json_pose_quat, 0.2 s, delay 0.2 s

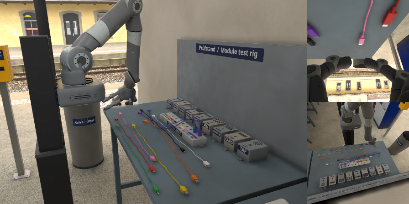R 354 366 82, -7 64 -77, -100 -2 7, 25, tips 0 -25 158, 30 124 157, 0 23 160, -30 125 157. Base. Camera -35 -1163 554, 35 89 -28, 93 -38 -3
{"arm": {"position": [0.354, 0.366, 0.082], "rotation": [0.214, -0.664, 0.666, 0.265], "gripper": 0.025, "thumb": [0.000, -0.025, 0.158], "index": [0.030, 0.124, 0.157], "middle": [0.000, 0.023, 0.160], "ring": [-0.030, 0.125, 0.157]}, "base": [0.000, 0.000, 0.000]}

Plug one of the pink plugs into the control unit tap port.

{"arm": {"position": [0.335, 0.379, 0.058], "rotation": [0.214, -0.663, 0.665, 0.269], "index": [0.030, 0.125, 0.157]}}
